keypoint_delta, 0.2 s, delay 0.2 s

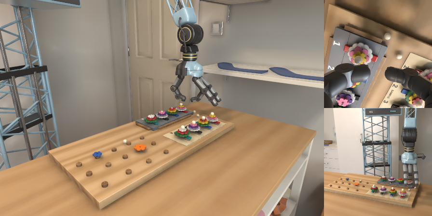R 114 281 918, 0 100 0, 90 0 -44, 21, tips 0 -24 160, 30 125 157, 0 21 160, -30 125 157. Camera 373, 0 32 95, 100 1 0

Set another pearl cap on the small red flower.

R513502494500500488499500513t500501498i500499500m500500500r500501500
